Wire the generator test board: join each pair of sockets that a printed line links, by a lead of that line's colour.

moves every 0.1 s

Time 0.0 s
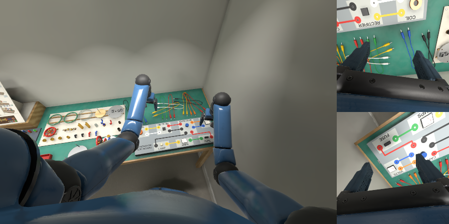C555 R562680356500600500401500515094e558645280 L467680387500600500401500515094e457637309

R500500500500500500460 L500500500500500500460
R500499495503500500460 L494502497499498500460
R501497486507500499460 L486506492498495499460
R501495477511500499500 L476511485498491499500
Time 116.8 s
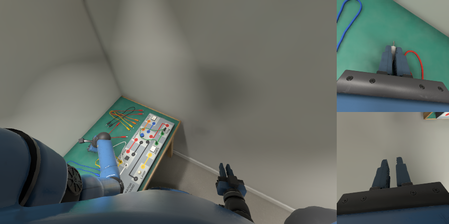C555 R564663293513549586401500515018e544614166 L368723335432573502504500600010e444653267

L502488500501499498500
L505475502502498497500
L508466509505494497500
L510463515509490497500
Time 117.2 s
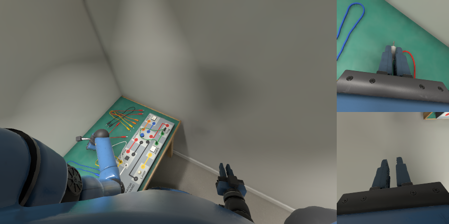C555 R564663293513549586401500515018e545614166 L370713336434575502499496600010e445654265

L512465515512488498500
L514469511513487498500
L516473507513486498500
L516476503513486498500
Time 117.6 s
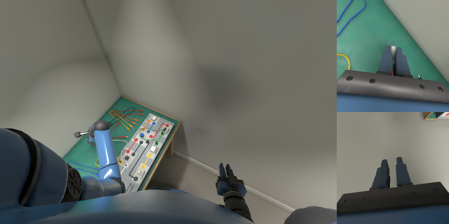C555 R564663293513549586401500515018e545614166 L376699341436577504479478595010e446654265

L517479500513487498500
L517481498513487499500
L517483496513487499500
L518485495513488499500
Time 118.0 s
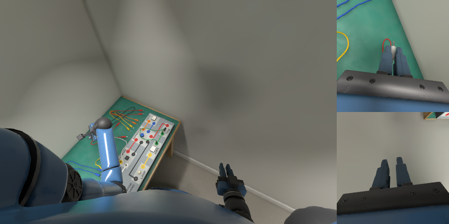C555 R564663293513549586401500515018e544614166 L384691341436577507461460583010e448654262

L518486494514488499500
L518487493514487499500
L518489492513487499500
L518490491513488499500
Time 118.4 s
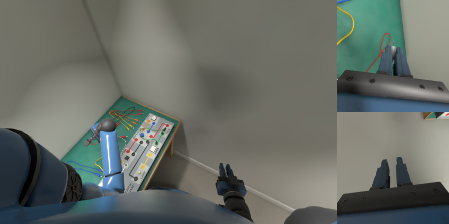C555 R564663293513549586401500515018e544614166 L392685338436576511446445563010e450654255

L517491490513488499500
L517492490514487499500
L517493489514487499500
L517494488513487499500
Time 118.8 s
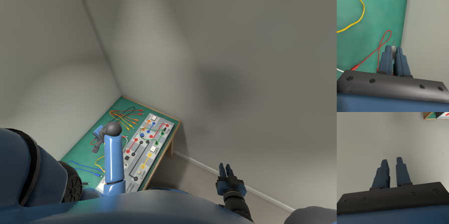C555 R564663293513549586401500515018e545614166 L400681333434574514435435539010e451654247

L517495488513487498500
L517496487513488498500
L515498486513488499500
L514499485514487499500
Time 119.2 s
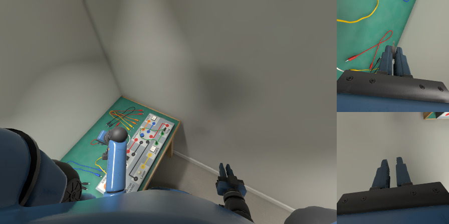C555 R564663293513549586401500515018e544614166 L407680327433572516429431512010e450652239

L514500483514487498500
L513502482513487498500
L512503482513487498500
L512504482513487498500
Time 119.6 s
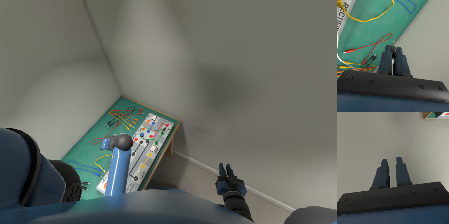C555 R564663293513549586401500515018e544614166 L413680320431570518427433483010e448650230

L511505481513487498500
L510506481513487498500
L510507480514487497500
L510508480514487497500
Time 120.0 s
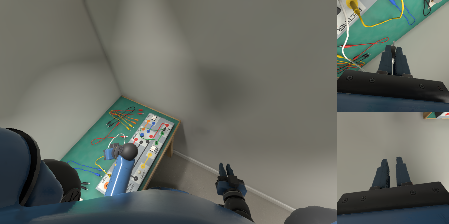C555 R564663293513549586401500515018e544614166 L418683311430569518431442456010e442647222

L509509481513487497500
L509509481513487497500
L508510481513488497500
L507511481514488497500
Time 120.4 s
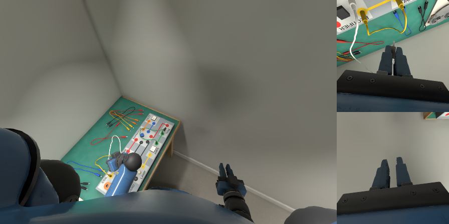C555 R564663293513549586401500515018e544614166 L422687302429568519440456433010e433644217

L507512481514487496500
L507513481513487496500
L506513481513487496500
L505514482514488496500
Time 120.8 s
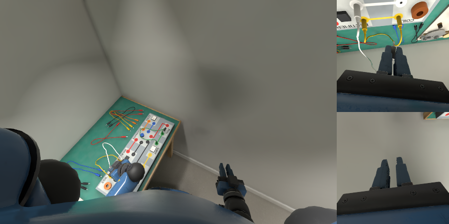C555 R564663293513549586401500515018e545614166 L425693294429568519453475416011e423641217

L505517483513488496500
L504519484513489496500
L502519486511490496500
L502519489509492496500
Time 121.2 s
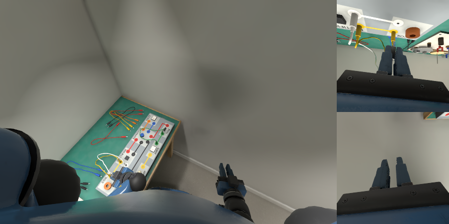C555 R564663293513549586401500515018e545614166 L427701287429568521467494406011e413639221

L502519494506495498500
L501517498502498499500
L501510500
hold
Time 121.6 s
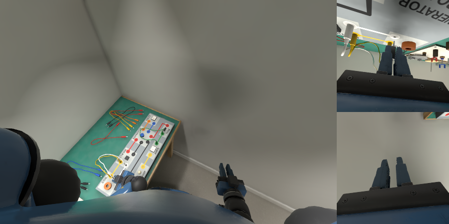C555 R564663293513549586401500515018e545614166 L427707285430568521471500404011e412639224

hold
hold
L499502500
L499505500
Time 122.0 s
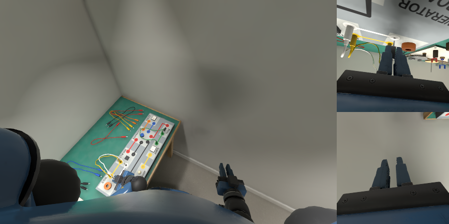C555 R564663293513549586401500515018e545614166 L427708285430568521471500404011e412639224

L500506500
L500505500
L500504500
L500504500
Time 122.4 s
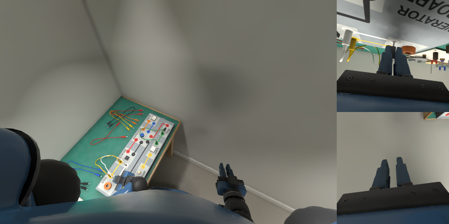C555 R564663293513549586401500515018e544614166 L427710285430568521471500404011e412640224

hold
L500501500500500499500
L500501500
hold
L500502500
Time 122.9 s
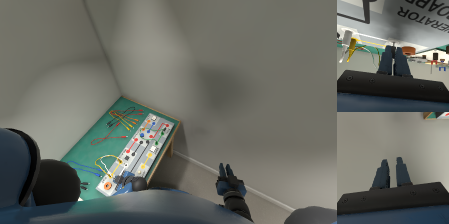C555 R564663293513549586401500515018e545614166 L427711285430568521471500404011e412640225

L500506500
L500511500
L499511500499500498500
L499511500499500496500
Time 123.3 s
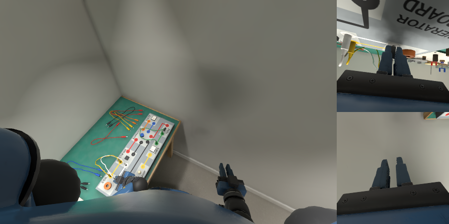C555 R564663293513549586401500515018e544614166 L427712286429568521471500404011e413640225

L499509500499500497500
L499507500500500500500
L500503500
L500500500
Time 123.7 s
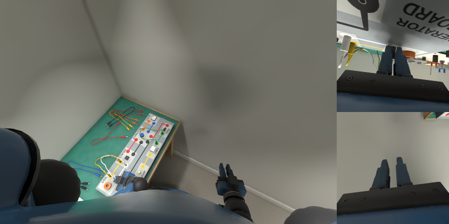C555 R564663294513549586401500515018e544615166 L427713286429567522471500404011e413641226

L500499500
hold
hold
L500499500500500500510
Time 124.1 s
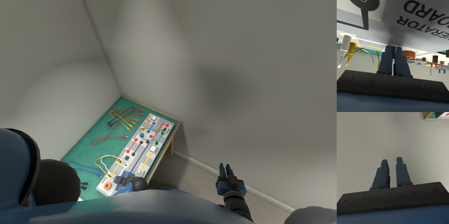C555 R564663293513549586401500515018e544614166 L427713286430569521471500404011e413640225

L500499500500500500508
hold
hold
hold
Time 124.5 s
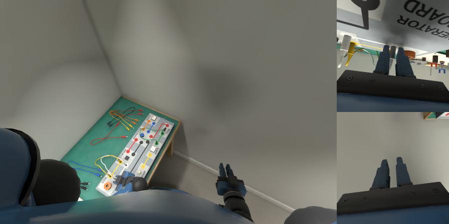C555 R564663293513549586401500515018e545614166 L427713285430569521471500404019e413640225

hold
L503494498
L509484497
L515476501499499498500
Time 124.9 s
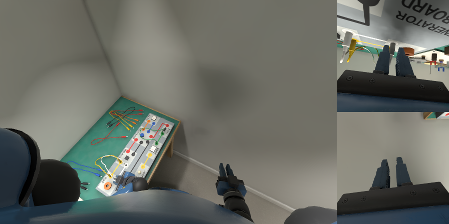C555 R564663293513549586401500515018e544614166 L429709285430569521471501404019e410640227

L519472511498497493500
L519474520498496488500
L516481525498495484500
L512488528498494483500
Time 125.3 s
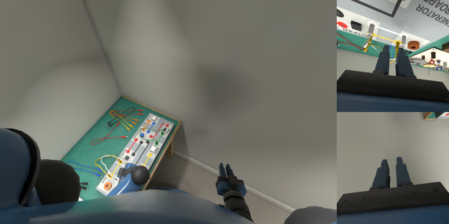C555 R564663293513549586401500515018e545614166 L437699292442580515477502403019e421642221

L509492531498495483500
L505495532498496483500
L501497531498496482500
L498500530498495482500
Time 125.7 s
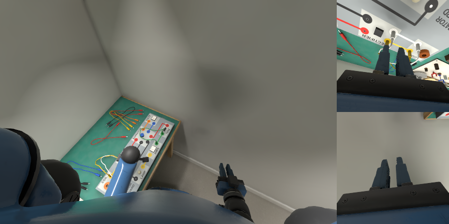C555 R564663293513549586401500515018e544614166 L439697304462592509484504401019e442647223

L496503531499496482500
L493506531499497482500
L490509530499497482500
L487511530499497482500
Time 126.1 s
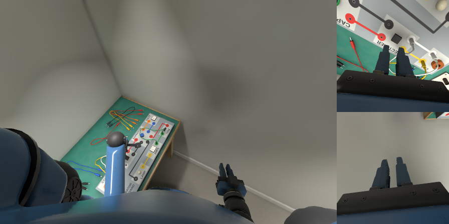C555 R564663293513549586401500515018e544614166 L436699320492600506492505400019e452652238

L486513531499497482500
L485514531498497483500
L484514530498497483500
L483513530499497482500
